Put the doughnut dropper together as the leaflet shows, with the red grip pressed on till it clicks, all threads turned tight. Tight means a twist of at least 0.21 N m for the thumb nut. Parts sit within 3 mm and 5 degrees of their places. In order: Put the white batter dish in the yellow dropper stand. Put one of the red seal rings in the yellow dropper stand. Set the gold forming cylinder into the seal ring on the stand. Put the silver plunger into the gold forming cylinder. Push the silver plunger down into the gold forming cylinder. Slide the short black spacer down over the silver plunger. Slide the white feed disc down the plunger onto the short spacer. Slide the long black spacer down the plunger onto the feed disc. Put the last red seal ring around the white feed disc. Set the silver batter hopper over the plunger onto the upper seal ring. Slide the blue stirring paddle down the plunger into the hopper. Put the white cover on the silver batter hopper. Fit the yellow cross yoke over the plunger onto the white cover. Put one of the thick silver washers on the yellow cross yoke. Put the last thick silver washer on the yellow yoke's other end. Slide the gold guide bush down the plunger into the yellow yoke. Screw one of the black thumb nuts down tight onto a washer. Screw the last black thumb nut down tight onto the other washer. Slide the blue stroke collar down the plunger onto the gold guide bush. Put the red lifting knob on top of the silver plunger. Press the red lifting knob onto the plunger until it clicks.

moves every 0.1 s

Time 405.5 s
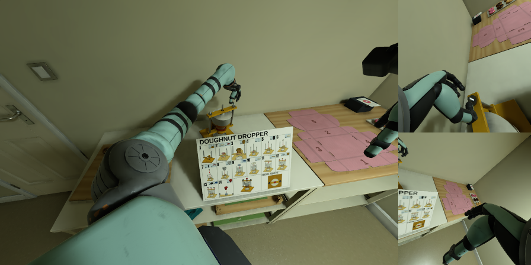C544 R576543289500600500578500562081t513490603i518589604m503590605e590491206 L546601415500599488431491428019t513482591i514439593m505463563e485570349 E552541

Lt501514513i501482513m499492527
Lt502524511i503477510m498469539
Lt500522506i504482504m499450532
Lt498516501i502489500m499461517
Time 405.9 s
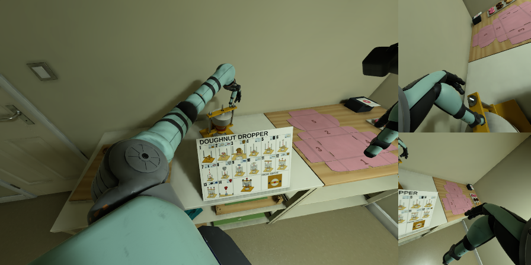C544 R576543289500600500578500562081t513490603i518589604m503590605e590491206 L546601415500599488431491428072t515506604i516414605m503428605e485570349 E552541

Lt498507499i502495499m500476502
Lm500489499
hold
hold
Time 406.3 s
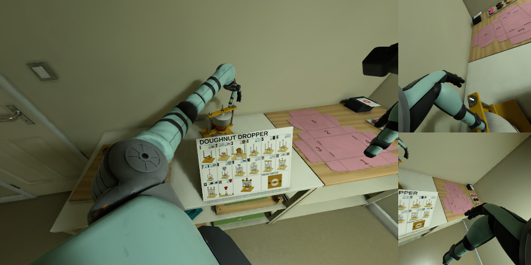C544 R576543289500600500578500562081t513490603i518589604m503590605e590491206 L546601415500599488431491428081t513510603i518411604m503411605e485570349 E552541

L490490492500504500500t500497501i500503501m500501500
L479481484501509500500t500489501i500511501m500508500
L469475478501513499500t500484501i500516501m500512500
L462473473500515499500t500486500i500513500m500512500
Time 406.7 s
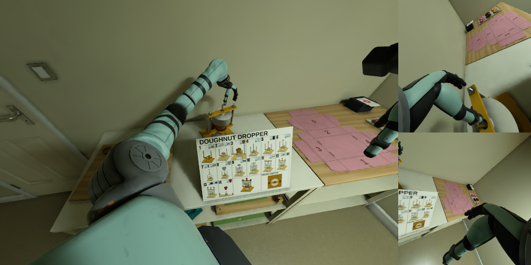C544 R576543289500600500578500562081t513490603i518589604m503590605e590491206 L536594409499599489421492439063t513498605i518424605m503420605e474573349 E552541

L458477470501514500500t500489500i500512500m500512500
L457484469502512500500i500506500m500512500
L456494469503508500500t500493500i500505500m500507500
L455503468503505500500i500504500m500505500e447511483
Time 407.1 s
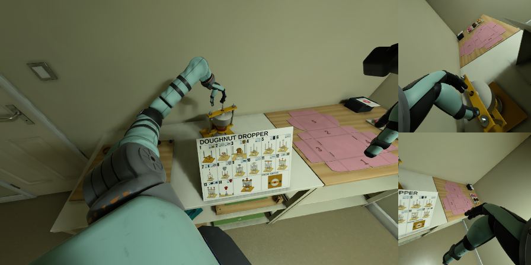C544 R576543289500600500578500562081t513490603i518589604m503590605e591491206 L518589396498600495413496451044t513489604i518432605m503432605e451575347 E552541

L455510468502505500500t500497500i500502500m500500499e451514478
L455513470502504501500t500495500i500504500m500502500e454515474
L456515470501503501500t499500500i500501500m500501500e458516471
L456517471500503500500t500496500i500503500m500502501e462518468
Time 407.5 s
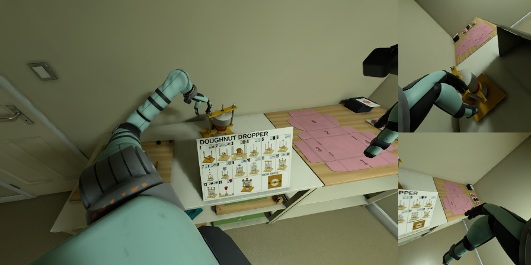C544 R577543289500600500578500562081t513490603i518589604m503590605e591491207 L499596383498600499411497455038t513486604i517435605m503434605e430583335 E552541

L456518472499503500500t500501500i500499500m500501500e466519465
L456519472499503501500i500499500e470519463
L455518471499503501500e472518460
L455518472499503500500e475517457
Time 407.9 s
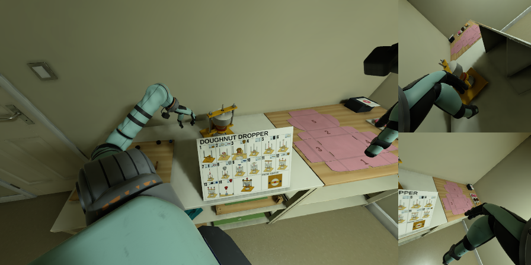C544 R577543289500600500578500562081t513490603i518589604m503590605e591491207 L479604371498600499409498459039t513486604i518435605m503435605e417591318 E552541

L456518472499503500500e478515455
L456519472500502500500e481513454
L456519472500502501500e484511453
L456518472499503501500e488509454
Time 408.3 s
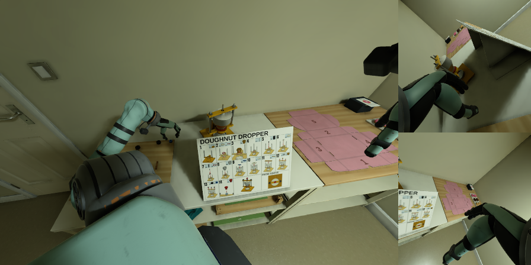C544 R577543289500600500578500562081t513490603i518589604m503590605e591491207 L460613360498600499407498463039t513486604i518435605m503435605e409598297 E552541

L455518472499503500500e491507454
L455519472500503500500e494506455
L455519472e496504458
L456519472500502500500e498501461
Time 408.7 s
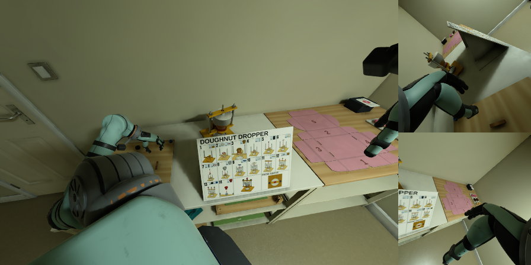C544 R577543289500600500578500562081t513490603i518589604m503590605e591491207 L441622348499600499406499466039t513486604i518435605m503435605e407601278 E552541

L456519472500503500500e500500465
L456518472499503501500e501499469
L456519472499503501500e501498473
L456519473500503500500e502497476
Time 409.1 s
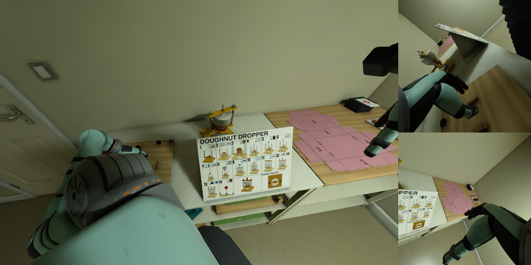C544 R577543289500600500578500562081t513490603i518589604m503590605e591491207 L422631336500600499404499471039t513486604i518435605m503435605e407601263 E552541

L456518473500502500500e502497480
L457518472500503501500e501497484
L457520472500505501500e500497489
L457520473500506501500e498496495
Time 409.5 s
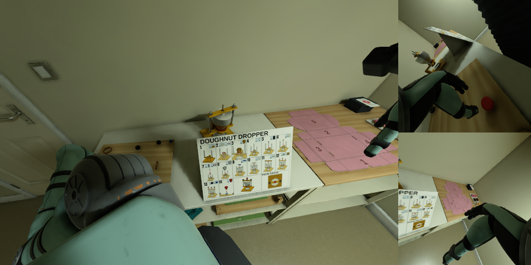C544 R577543289500600500578500562081t513490603i518589604m503590605e591491207 L403640324500600500403500476039t513486604i518435605m503435605e408600256 E552541

L460519474500508500500e496495500
L463518476500508500500e496496503
L471513482500506501500
L481508487500504501500
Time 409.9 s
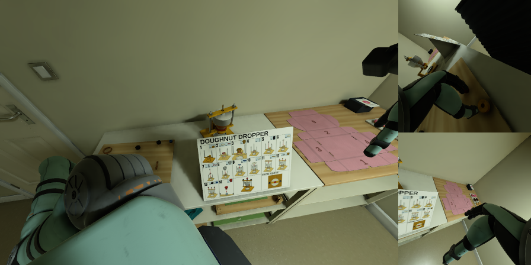C544 R577543289500600500578500562081t513490603i518589604m503590605e591491207 L388648315501600501401501486039t513486604i518435605m503435605e407598257 E552541

L489505492499503501500
L494502495
L498500498500501501500
hold
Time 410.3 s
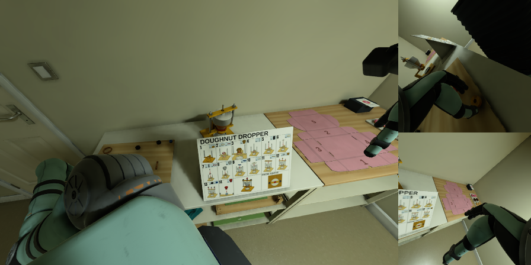C544 R577543289500600500578500562081t513490603i518589604m503590605e591491207 L386649313500600500401500489039t513486604i518435605m503435605e406597258 E552541

L500498499
L500498499
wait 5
L502499501
hold
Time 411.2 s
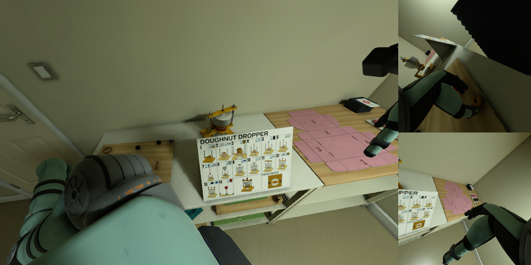C544 R577543289500600500578500562081t513490603i518589604m503590605e591491207 L386649314500600500401500489039t513486604i518435605m503435605e406598258 E552541

hold
hold
Le504506503
Le509513506
Le512517509
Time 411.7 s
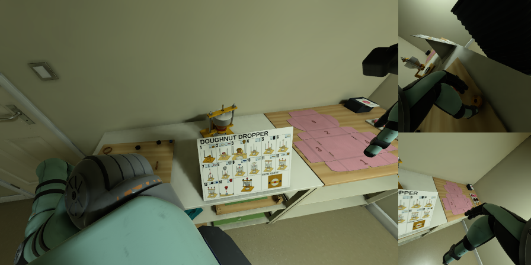C544 R577543289500600500578500562081t513490603i518589604m503590605e591491207 L386649314500600500401500489039t513486604i518435605m503435605e408600259 E552541

Le512516510
Le509512509
hold
hold
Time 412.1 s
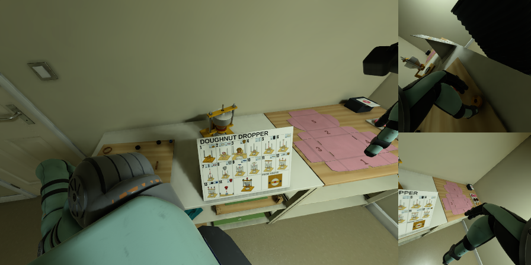C544 R577543289500600500578500562081t513490603i518589604m503590605e591491207 L386649313500600500401500489039t513486604i518435605m503435605e412605262 E552541

L501500499
L501507499
L500513499e503503504
L500513499e502502503
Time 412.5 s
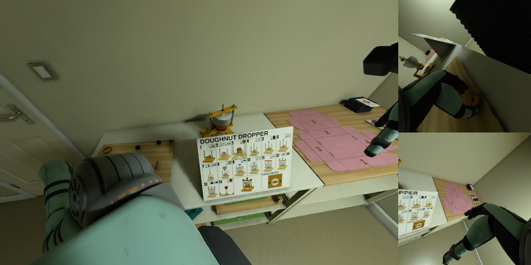C544 R577543289500600500578500562081t513490603i518589604m503590605e591491207 L386653313500600500401500489039t513486604i518435605m503435605e413606263 E552541

L501510499e502502502
L501507499e501501501
L500504499e499500501
hold
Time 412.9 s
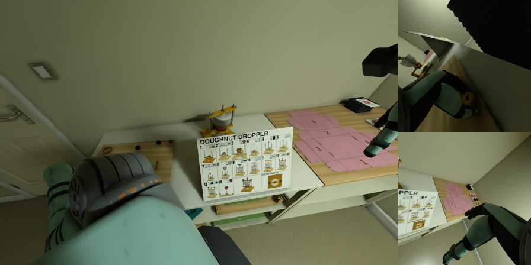C544 R577543289500600500578500562081t513490603i518589604m503590605e591491207 L386657313500600500401500489039t513486604i518435605m503435605e413607264 E552541

hold
L501498500
hold
Lt500497500i500503500m500502500
Lt500492500i500508500m500508500
Lt500497500i500504500m500504500
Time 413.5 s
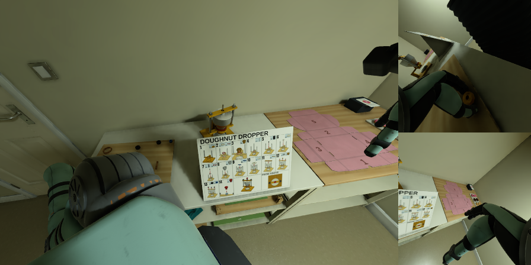C544 R577543289500600500578500562081t513490603i518589604m503590605e591491207 L386657313500600500401500489034t513484605i517438605m504437605e413607264 E552541

Lt500495499i500503500
Lt500499500i500502500m500502500
Lt500496500i500505500m500505500
hold
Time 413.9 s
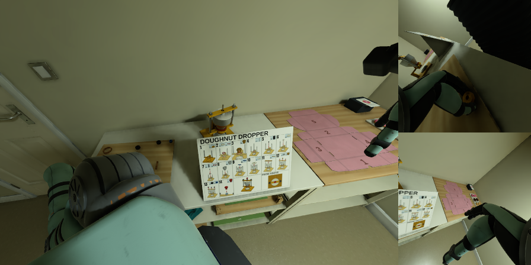C544 R577543289500600500578500562081t513490603i518589604m503590605e591491207 L386657313500600500401500489024t513479604i517443605m504443605e413607264 E552541

Lt500496500i500504500m500504500
Lt500498500m500501500
Lt500495499i500504499
Li500503499
Lt500493498i500504499m500502499
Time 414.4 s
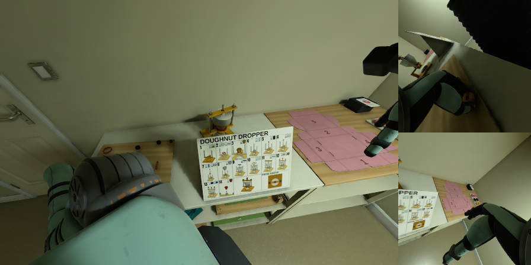C544 R577543289500600500578500562081t513490603i518589604m503590605e591491207 L386657313500600500401500489020t513477604i518445605m504444605e413607264 E552541

Li500504499m500503499
hold
Li500505499
L502496500500499500500t501494499
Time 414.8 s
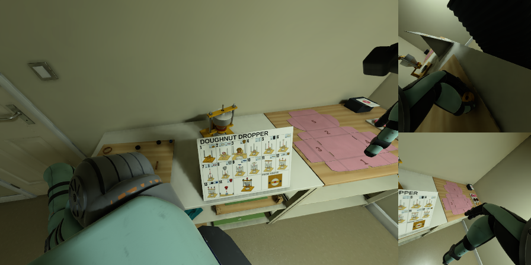C544 R577543289500600500578500562081t513490603i518589604m503590605e591491207 L386657313500600500401500489019t513477604i518445605m503445605e413607264 E552541

L507487504500495500500e495493491
L515476510500491500500e494490485
L525470516500488500500t501493499e498495486
L533468522500486500500t501492498i499505498e502500490
